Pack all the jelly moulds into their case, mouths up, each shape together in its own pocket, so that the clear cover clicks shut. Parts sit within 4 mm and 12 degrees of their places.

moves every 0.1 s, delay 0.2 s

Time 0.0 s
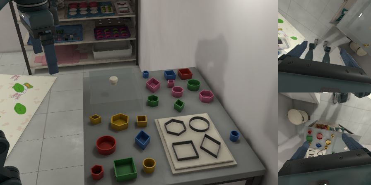C535 R444576396499600500445499583110e409553337 L418591502501600500555500416110e355536544

hold
R500503500e500503500 L500503500
R500510500e500510500 L500510500e500510500
R500518500e500517500 L500518500e500518500
R500523500e499520499 L500524500e500522500
R500525500e498521498 L500525500e500524500
R500523500e499522499 L500523500e500523500
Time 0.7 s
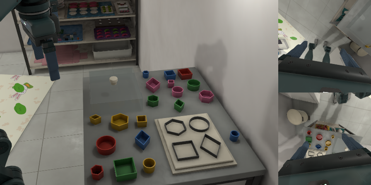C535 R444582396499600500445499584110e409557337 L418596502501600500555500416110e355540544

R500518500e502524502 L500518500e500520500
R500510500e503517502 L500509500e500512500
Re501506501 L500502500e499503500
hold
hold
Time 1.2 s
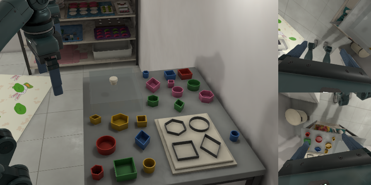C535 R444591396499600500445499583110e409568337 L418605502501600500555500416110e355551544

hold
B502499501
R500500500 B509496504
B521490510
B534483516
B545478521
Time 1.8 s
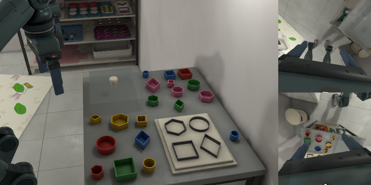C535 R445591396500600500445499583110e411568338 L418605502501600500555500417110e356550544

B551475523
B554475524
B552476524
B546478522
B536482517
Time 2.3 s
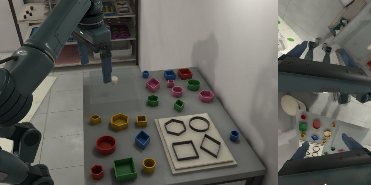C535 R475591410499600500438499579110e445568349 L440605514501600500561500421110e374550551

B525488511
B512495505
hold
hold
hold
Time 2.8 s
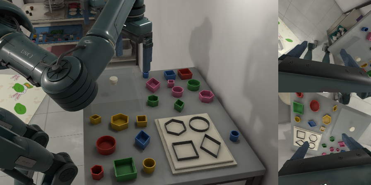C535 R496591422499600500434499575110e469568359 L455606523500600500566500425110e387551556

hold
hold
hold
R499504498500502500460
R497510495500504500460
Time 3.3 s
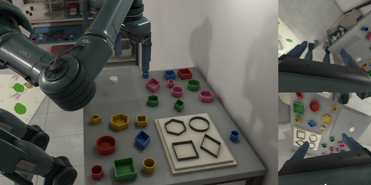C535 R495591421499600500434499575110e468568359 L454605523501600500566500425110e386551556

R492523487500510500460
R487536479500517500500
R483545471500524499500
R479549466500529499500e455462482
R478550464500531499500
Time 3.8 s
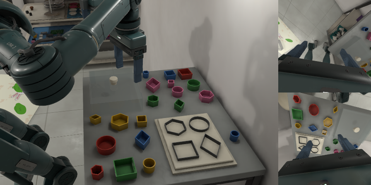C535 R491601416499600500446500584080e458556351 L454605523501600500566500425110e387551556

R478550465500530499500
R480547469500526500500
R484542475500521500500
R490529484500514500500
R495515492500507500500
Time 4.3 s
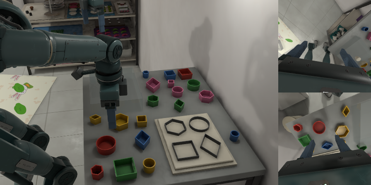C535 R480627398500600500498500600067e439541345 L454605523501600500566500425110e387551556

R498505497
hold
R500500500
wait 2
R498505501
R496510501
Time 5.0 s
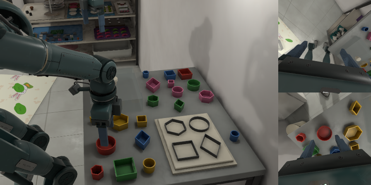C535 R477636394500600500512500599067e439540345 L454605523501600500566500425110e387550556

R495512501
R496512501
R498512501
R500511500
R500510500
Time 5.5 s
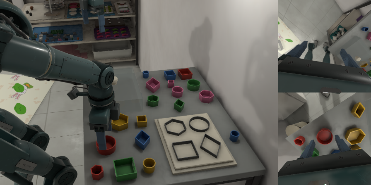C535 R475640394500600500512500599067e441541345 L454605523501600500566500425110e387550556

R500508500500500499496
R500505500
R500503500500500500496
hold
R500500500500500500496
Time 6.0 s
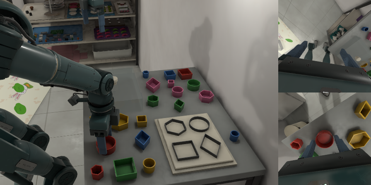C535 R475645394500600500512500599063e444543346 L454605523501600500566500425110e387550556

hold
R500500500500500500496
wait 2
R500495500
R502489501
R510481503500501500500e493500496
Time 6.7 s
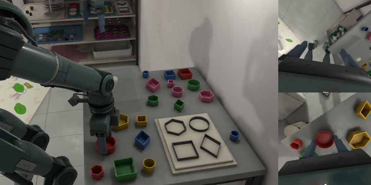C535 R475645394500600500512500599058e444543346 L454605523501600500566500425110e387550556

R520476506500502500500
R535481510500503500500
R548489514500503500500
R557496518500504500500
R560499518500505500500
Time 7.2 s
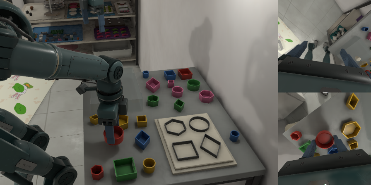C535 R484636397500600500514500599058e444545345 L454605523501600500566500425110e387550556

R561500518500505500500
R561501518500505499500
R561501518500504499500
R560501517500504499500
R558501517500504499500
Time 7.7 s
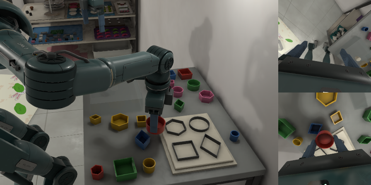C535 R513635405499600500521500598058e464565355 L454605523501600500566500425110e387550556

R553502516499504499500
R541504512499503499500
R527504508499502499500
R514503503
R506501501
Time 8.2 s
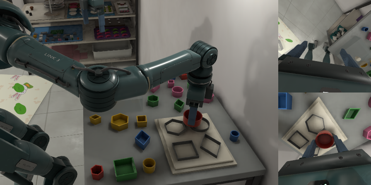C535 R544636415499600501528500596058e480583378 L454605523501600500566500425110e387550556

hold
hold
hold
hold
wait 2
R503503500
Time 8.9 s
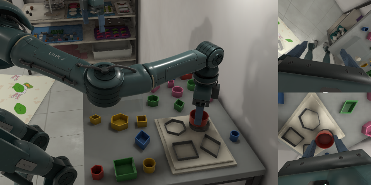C535 R548637416500600500529500596058e481584382 L454605523501600500566500425110e387550556

R505506500
R504509500
R501510500
R500508500
R500506500
hold
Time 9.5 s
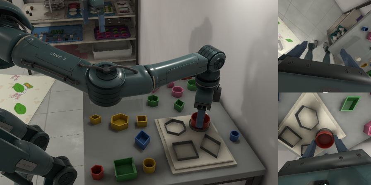C535 R550639416500600500529500596058e482585384 L454605523501600500566500425110e387550556

hold
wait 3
R499502500500500500510
R499502500500500500507
R500501500
hold
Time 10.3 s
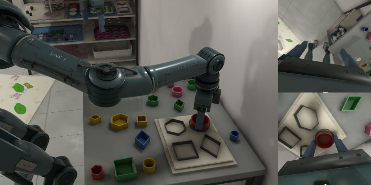C535 R550641416500600500529500596062e482585384 L454605523501600500566500425110e387550556

R500497500
R500494500
R500489500
R498485500
R491486500500502500500
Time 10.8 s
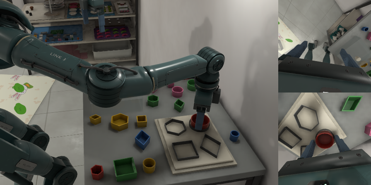C535 R550640416500600500529500596065e482585384 L454605523501600500566500425110e387550556

R480491501500503500500
R465497502500504500500
R451499503500505500500
R442499504500506500500
R438499505501507500500
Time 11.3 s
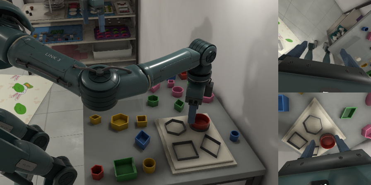C535 R543635416500600500532500595065e478582375 L454605523501600500566500425110e387550556

R436500505501507500500
R436500505501507500500
R437502505500507501500
R441504504500507501500
R451507503501506501500
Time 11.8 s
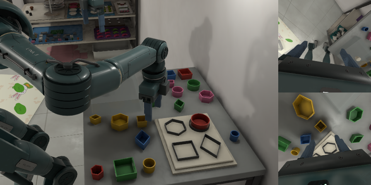C535 R512635418501600500543500591065e466569357 L454605523500600500566500425110e387550556

R465510503501504501500
R479511502
R491508501500501500500
R497504500
R500502500
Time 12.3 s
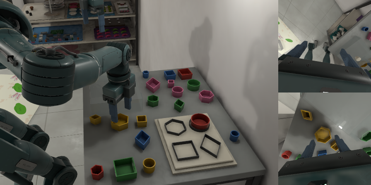C535 R485639420500600500552500586065e462561353 L454605523501600500566500425110e387550556

hold
hold
hold
hold
R499504500
R498509499500499500500
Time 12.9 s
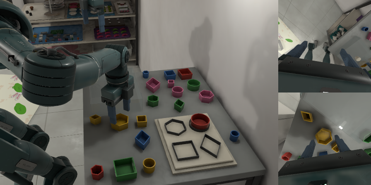C535 R485640420500600500552500585065e462561353 L454605523501600500566500425110e387550556

R498511499
R499510500500499500496
R500508500
R500505500500500500496
hold
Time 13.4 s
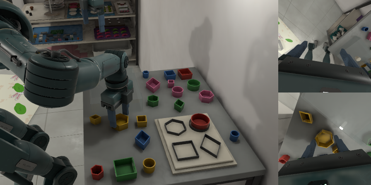C535 R484644420500600500551500586061e462562354 L454605523501600500566500425110e387550556

R500500500500500500496
hold
R501500500500500500496
R501499500
R500495500
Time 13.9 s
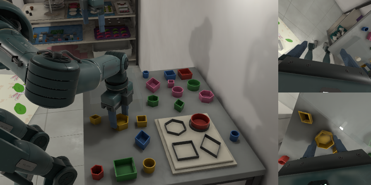C535 R484645420500600500551500586055e463563354 L454605523501600500566500425110e387550556

R500489500
R501481500e495496495
R504476499
R515481497500498500500
R529489495500497501500
